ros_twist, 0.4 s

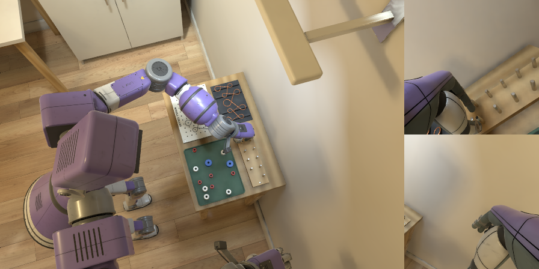R 473 -339 402, 0 0 -100, 100 0 0, 96, tips 15 -12 123, 21 106 124, 4 106 125, -13 107 122. L 607 87 57, -1 0 -100, -100 -1 0, 9, tips 15 -30 125, 16 -63 125, 6 -44 74, -10 -40 66. Base. Camera 333 -258 1298, 9 32 -94, 96 -27 0

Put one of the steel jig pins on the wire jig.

right_twist: {linear: {x: 0.000, y: 0.000, z: 0.000}, angular: {x: 0.00, y: 0.00, z: 0.00}}
right_gripper: {position: 0.096}
right_thumb: {thumb_x: 0.000, thumb_y: 0.000, thumb_z: 0.000}
right_index: {index_x: 0.000, index_y: 0.000, index_z: 0.000}
right_middle: {middle_x: 0.000, middle_y: 0.000, middle_z: 0.000}
right_ring: {ring_x: 0.000, ring_y: 0.000, ring_z: 0.000}
left_twist: {linear: {x: 0.002, y: -0.001, z: -0.026}, angular: {x: 0.00, y: 0.00, z: 0.00}}
left_gripper: {position: 0.009}
left_thumb: {thumb_x: 0.000, thumb_y: 0.000, thumb_z: 0.000}
left_index: {index_x: 0.000, index_y: 0.000, index_z: 0.000}
left_middle: {middle_x: 0.000, middle_y: 0.000, middle_z: 0.000}
left_ring: {ring_x: 0.000, ring_y: 0.000, ring_z: 0.000}
cmd_vel: {linear: {x: 0.000, y: 0.000}, angular: {z: 0.000}}
